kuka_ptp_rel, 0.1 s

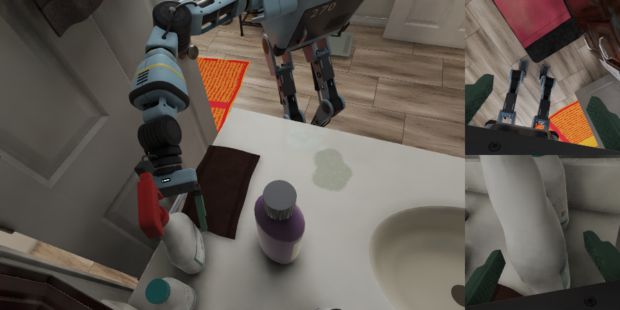R joints -33 108 41 60 130 -16 -23, 639 -723 86, 86 -18 -47, -21 -98 -1, 93. L joints 149 11 -80 89 121 -105 85, 402 -1 265, 0 0 -100, 0 -100 0, 110. Torso joints 394. Camera 870 -619 620, -55 10 -83, 37 92 -13

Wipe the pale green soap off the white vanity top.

R: PTP_REL {A1 7.29, A2 -2.07, A3 -5.24, A4 3.47, A5 -6.47, A6 -1.65, A7 5.19}
L: PTP_REL {A1 -0.04, A2 -0.06, A3 -0.04, A4 -0.14, A5 -0.05, A6 -0.02, A7 -0.09}
